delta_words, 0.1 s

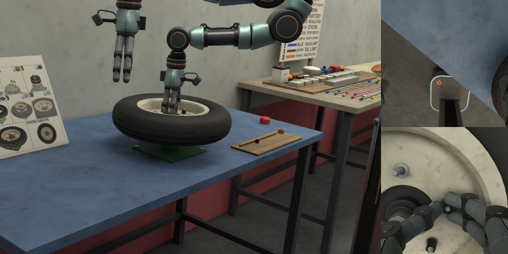R -22 391 1521, 0 100 0, -27 0 -96, 1, tips 0 -9 144, 12 8 146, -12 9 146. L -139 213 1212, 0 100 0, -1 0 100, 126, tips 0 75 145, 12 -74 147, -12 -74 147. Base. Camera 528, 2 27 96, 100 -9 0

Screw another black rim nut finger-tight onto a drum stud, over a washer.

R right 1 near 1 cw 30 close 1t500508496i500496498m500492497 L right 0 B500500500
